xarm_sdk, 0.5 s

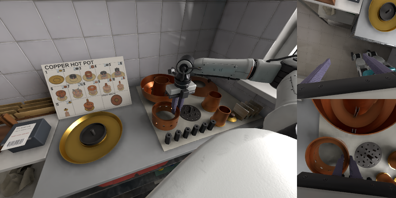R 372 -441 926, 0 -1 -100, -37 -93 1, 19. L 331 289 1129, 0 0 -100, 0 -100 0, 128. Base. Head -40 40. Camera 136 -55 1367, 59 -49 -64, -64 -77 0
right.set_servo_cartesian([372.2, -440.6, 925.5, 179.4, -0.2, -21.6])
right.set_gripper_position(129)
left.set_servo_cartesian([331.4, 289.5, 1129.2, -180.0, 0.0, 0.0])
left.set_gripper_position(850)
base.move(0.0, 0.0, 0.0)
head.move(-39.5, 39.9)

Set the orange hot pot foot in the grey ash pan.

right.set_servo_cartesian([422.1, -337.6, 951.8, 180.3, -0.1, -21.1])
right.set_gripper_position(2)
left.set_servo_cartesian([331.3, 290.1, 1129.1, -180.0, 0.0, 0.0])
